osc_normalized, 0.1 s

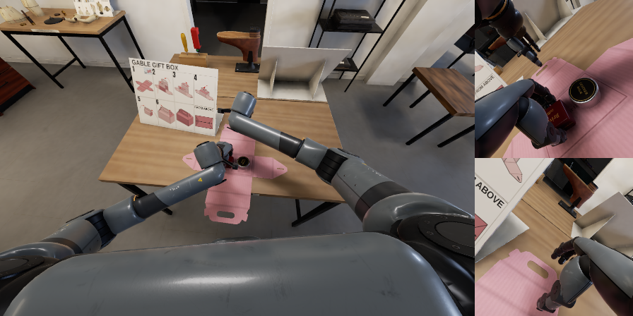R 671 -68 70, 0 -2 -100, 98 -21 1, 77, tips 17 0 124, 28 93 125, 6 94 124, -17 94 121. L 488 18 25, 0 0 -100, -94 33 0, 42, tips 17 -15 124, 26 -73 125, 6 -74 125, -15 -74 121. Base. Head -4 58. Camera 118 -5 628, 53 -4 -85, -7 -100 0

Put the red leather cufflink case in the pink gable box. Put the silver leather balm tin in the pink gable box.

[0.000, 0.000, 0.000, 0.000, 0.000, 0.000, -0.61, 0.000, 0.000, 0.000, 0.000, 0.000, 0.000, 0.000, 0.000, 0.000, 0.000, 0.000, 0.000, 0.000, 0.000, 0.000, 0.000, 0.000, 0.000, 0.43, 0.000, 0.000, 0.000, 0.000, 0.000, 0.000, 0.000, 0.000, 0.000, 0.000, 0.000, 0.000, 0.000, 0.000, 0.000, 0.000, 0.000]
